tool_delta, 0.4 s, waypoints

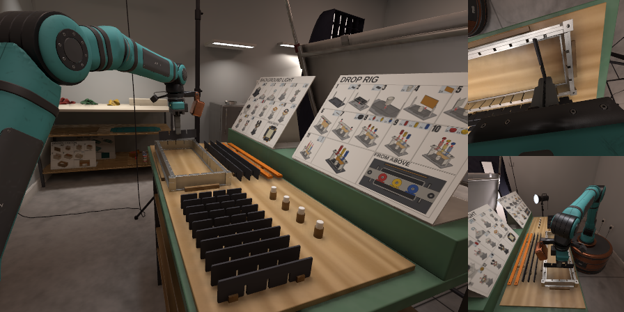R -226 193 1023, 5 100 1, -37 1 93, 2. Camera 299, 1 27 96, 100 -5 0

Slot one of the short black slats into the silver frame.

R501517510500500500498
